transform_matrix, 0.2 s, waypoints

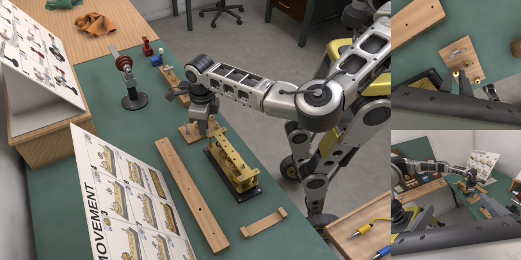R 411 -125 1195, -6 93 -35, 100 7 1, 110. L 498 201 881, -1 0 -100, -27 -96 0, 15. Base. Camera 505 816 1536, 2 -68 -73, -100 4 -6
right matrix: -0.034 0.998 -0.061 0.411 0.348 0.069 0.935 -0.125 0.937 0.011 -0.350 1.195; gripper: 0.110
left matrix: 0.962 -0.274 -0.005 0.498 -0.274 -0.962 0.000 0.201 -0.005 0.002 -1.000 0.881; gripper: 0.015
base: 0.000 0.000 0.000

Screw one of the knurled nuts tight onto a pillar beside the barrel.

right matrix: -0.034 0.998 -0.061 0.411 0.348 0.069 0.935 -0.125 0.937 0.011 -0.349 1.196
left matrix: 0.987 -0.159 -0.005 0.499 -0.159 -0.987 -0.001 0.201 -0.005 0.002 -1.000 0.907; gripper: 0.000
